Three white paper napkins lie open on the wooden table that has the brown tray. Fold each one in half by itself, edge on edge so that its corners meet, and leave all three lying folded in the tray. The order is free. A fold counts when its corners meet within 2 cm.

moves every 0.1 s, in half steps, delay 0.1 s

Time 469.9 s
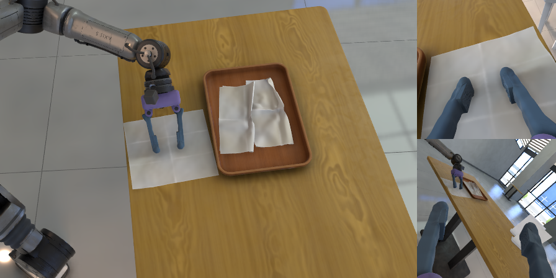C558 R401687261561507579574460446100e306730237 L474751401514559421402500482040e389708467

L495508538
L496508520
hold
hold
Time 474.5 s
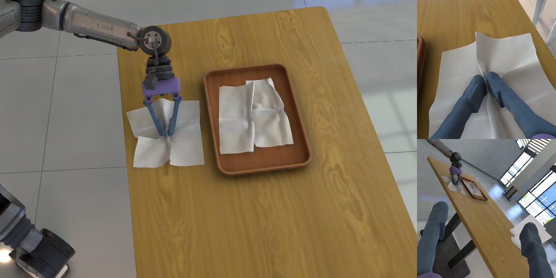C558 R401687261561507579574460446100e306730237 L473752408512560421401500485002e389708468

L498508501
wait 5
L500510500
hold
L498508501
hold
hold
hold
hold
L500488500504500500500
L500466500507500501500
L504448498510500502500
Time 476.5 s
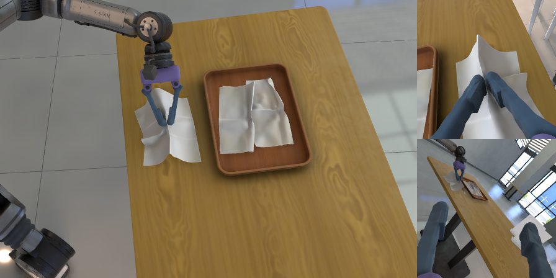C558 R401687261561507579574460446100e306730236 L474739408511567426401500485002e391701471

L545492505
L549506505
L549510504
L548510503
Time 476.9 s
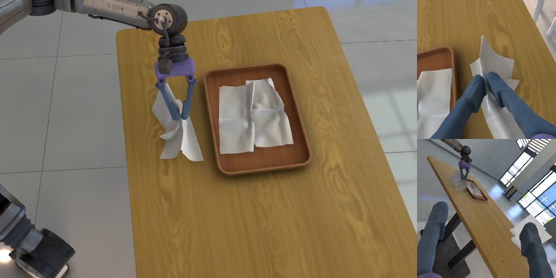C558 R401687261561507579574460446100e306730236 L484736408511568428401500485002e403697470

L547510504
L545510504
L547508504
L547508504e545472487
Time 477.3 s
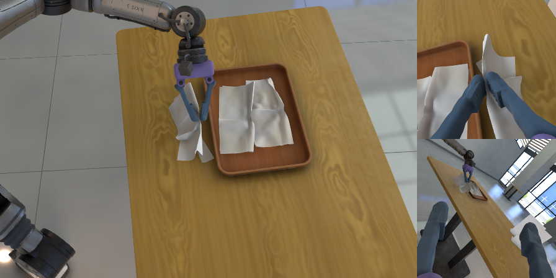C558 R401687261561507579574460446100e306730236 L493738409510568428401500485002e410694468

L545508504
L543508505500498500500
L538508505500496500500
L522504504
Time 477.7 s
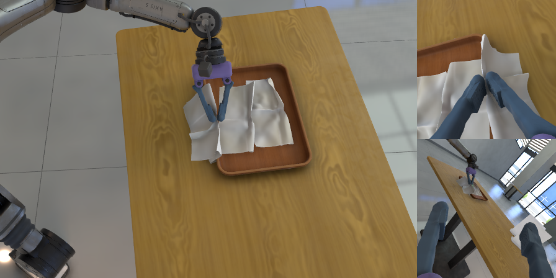C558 R401687261561507579574460446100e306730237 L503740410511568428401499485002e420688464

hold
hold
hold
hold
hold
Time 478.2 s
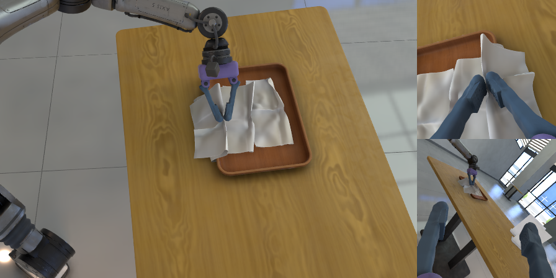C558 R401687261561507579574460446100e306730237 L506740411512568428401500483002e422687463

hold
hold
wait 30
L519504502
L536506504500498500500
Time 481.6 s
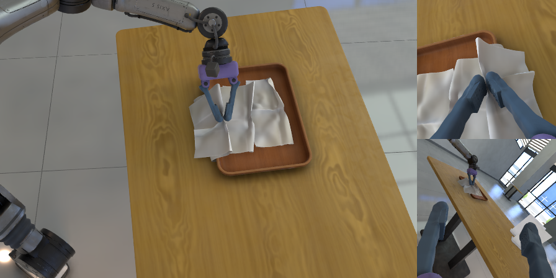C558 R401687261561507579574460446100e306730237 L506740411512568428401500483002e422688463

L543504505501496497500
L542508504501496497500
L540508504500496500500
L538510504500496500500
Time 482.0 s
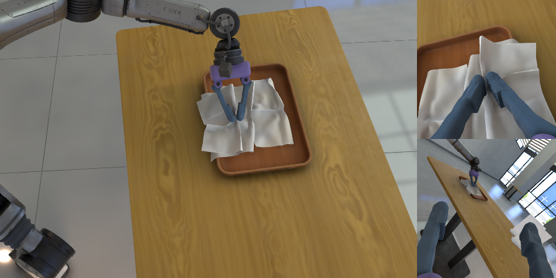C558 R401687261561507579574460446100e306730237 L515742412514568428402501482002e429690457

L533510504499496498500
L531508504
L529510504498498501500
L526510503
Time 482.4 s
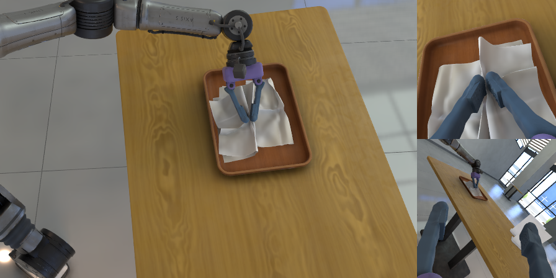C558 R401687261561507579574460446100e306730237 L523744413516568428402500479002e436696447

L514506502499498498500
hold
L501500502
hold
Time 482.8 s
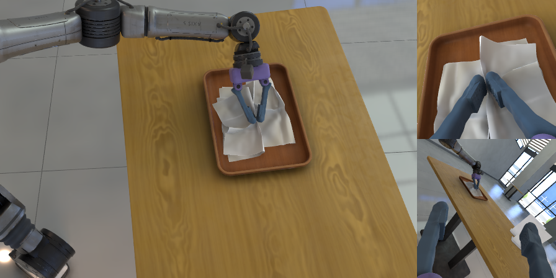C558 R401687261561507579574460446100e306730237 L526745413516567427402501478002e438697445

hold
hold
L500500500500500500516
L502500499
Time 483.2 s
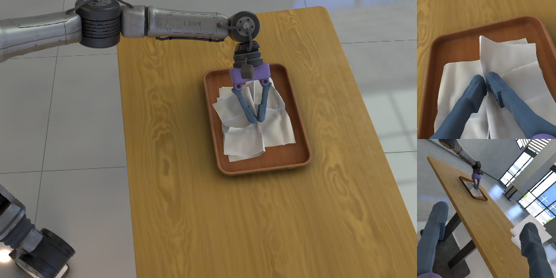C558 R401687261561507579574460446100e306730237 L526745413517567428402501478002e438697445

L503500501
L504500500
L504498500
L503492501
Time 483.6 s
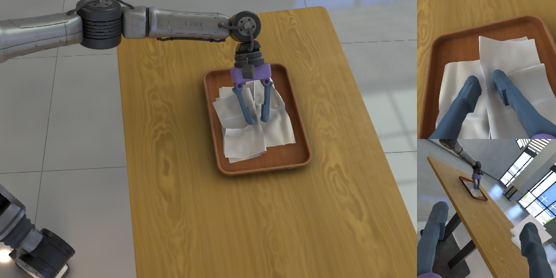C558 R401687261561507579574460446100e306730237 L527745413516567428402501478018e439697444

L501474502
L500454500
L495444498
L491442500501498502540
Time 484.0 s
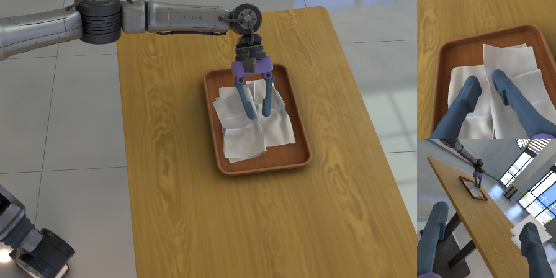C558 R401687261561507579574460446100e306730237 L526736413517567428402501478018e438693447

L489458501501488502540
L491478500500480500540
L491490500500478500540
L494494501500476500525e471444541
